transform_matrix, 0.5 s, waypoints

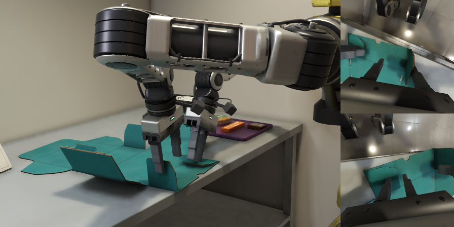R 382 -13 29, 0 42 -91, -2 91 42, 30. L 375 129 65, 0 -18 -98, -2 98 -18, 70. Base. Camera -149 971 406, 51 -83 -23, -86 -52 -3
right matrix: -1.000 -0.022 -0.003 0.382 -0.021 0.909 0.417 -0.013 -0.007 0.417 -0.909 0.029; gripper: 0.030
left matrix: -1.000 -0.017 0.002 0.375 -0.017 0.983 -0.183 0.129 0.001 -0.183 -0.983 0.065; gripper: 0.070
base: 0.000 0.000 0.000

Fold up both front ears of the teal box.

right matrix: -1.000 -0.019 -0.008 0.383 -0.021 0.904 0.427 -0.013 -0.001 0.427 -0.904 0.028
left matrix: -1.000 -0.017 0.003 0.377 -0.016 0.908 -0.418 0.106 0.005 -0.418 -0.908 0.053; gripper: 0.030
